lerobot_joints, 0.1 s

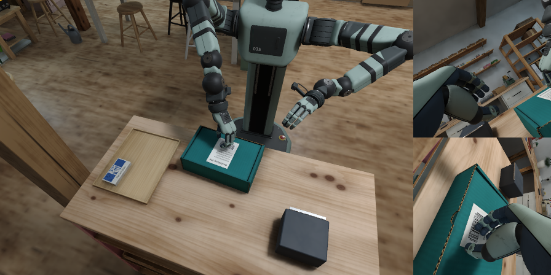R joints 132 7 30 85 13 -22 -61, 598 -59 89, 14 -22 -97, 54 84 -11, 25, tips 13 20 105, 18 57 105, 3 58 105, -11 59 102. L joints 121 60 36 129 -35 36 -80, 541 136 171, 66 -49 -56, -62 5 -78, 26, tips 13 -20 105, 17 -59 105, 3 -58 105, -10 -59 102. Torso joints 684. Base. Camera 1118 91 773, -58 -24 -78, -31 95 -5
{"right_j1.pos": 132.4, "right_j2.pos": 6.8, "right_j3.pos": 30.3, "right_j4.pos": 84.7, "right_j5.pos": 12.6, "right_j6.pos": -21.6, "right_j7.pos": -60.7, "right_grip.pos": 31, "right_thumb_x.pos": 13.0, "right_thumb_y.pos": 20.0, "right_thumb_z.pos": 104.8, "right_index_x.pos": 17.6, "right_index_y.pos": 57.3, "right_index_z.pos": 105.5, "right_middle_x.pos": 3.3, "right_middle_y.pos": 58.3, "right_middle_z.pos": 105.1, "right_ring_x.pos": -10.6, "right_ring_y.pos": 59.0, "right_ring_z.pos": 102.3, "left_j1.pos": 121.1, "left_j2.pos": 59.6, "left_j3.pos": 35.6, "left_j4.pos": 129.5, "left_j5.pos": -34.9, "left_j6.pos": 35.8, "left_j7.pos": -80.5, "left_grip.pos": 32, "left_thumb_x.pos": 12.7, "left_thumb_y.pos": -20.1, "left_thumb_z.pos": 104.8, "left_index_x.pos": 17.5, "left_index_y.pos": -58.9, "left_index_z.pos": 105.5, "left_middle_x.pos": 3.5, "left_middle_y.pos": -58.4, "left_middle_z.pos": 105.4, "left_ring_x.pos": -10.3, "left_ring_y.pos": -58.9, "left_ring_z.pos": 102.4, "t1.pos": 683.6, "forward.pos": 0.0, "left.pos": 0.0, "turn_left.pos": 0.0}

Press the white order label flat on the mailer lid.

{"right_j1.pos": 131.1, "right_j2.pos": 6.6, "right_j3.pos": 29.9, "right_j4.pos": 84.7, "right_j5.pos": 12.3, "right_j6.pos": -20.7, "right_j7.pos": -60.9, "right_grip.pos": 32, "right_thumb_x.pos": 12.8, "right_thumb_y.pos": 19.2, "right_thumb_z.pos": 104.0, "right_index_x.pos": 17.5, "right_index_y.pos": 58.4, "right_index_z.pos": 105.7, "right_middle_x.pos": 3.3, "right_middle_y.pos": 58.5, "right_middle_z.pos": 105.8, "right_ring_x.pos": -10.6, "right_ring_y.pos": 59.4, "right_ring_z.pos": 102.3, "left_j1.pos": 120.9, "left_j2.pos": 59.3, "left_j3.pos": 35.6, "left_j4.pos": 129.1, "left_j5.pos": -34.9, "left_j6.pos": 35.8, "left_j7.pos": -80.3, "left_grip.pos": 32, "left_thumb_x.pos": 12.7, "left_thumb_y.pos": -19.3, "left_thumb_z.pos": 104.4, "left_index_x.pos": 17.4, "left_index_y.pos": -59.2, "left_index_z.pos": 105.3, "left_middle_x.pos": 3.5, "left_middle_y.pos": -58.5, "left_middle_z.pos": 105.5, "left_ring_x.pos": -10.2, "left_ring_y.pos": -59.0, "left_ring_z.pos": 102.3, "t1.pos": 683.5, "forward.pos": 0.0, "left.pos": 0.1, "turn_left.pos": 0.0}
